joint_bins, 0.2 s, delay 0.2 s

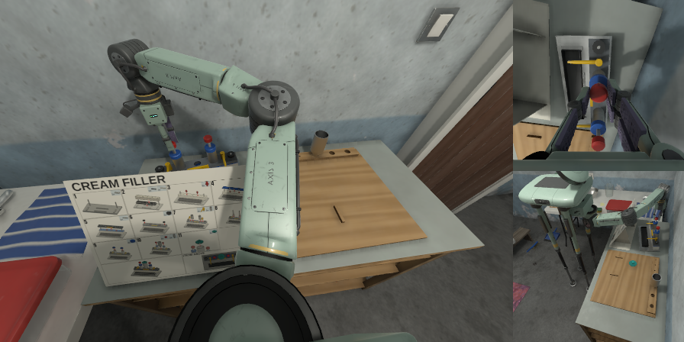R joints 20 110 -85 81 -70 97 -38, 745 219 971, 0 0 -100, 98 18 0, 28. Torso joints 612. Base. Head -7 47. Camera 234 -10 1342, 68 -9 -73, -13 -99 0

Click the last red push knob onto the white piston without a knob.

128 126 127 129 127 126 128 0 128 128 128 128 128 128
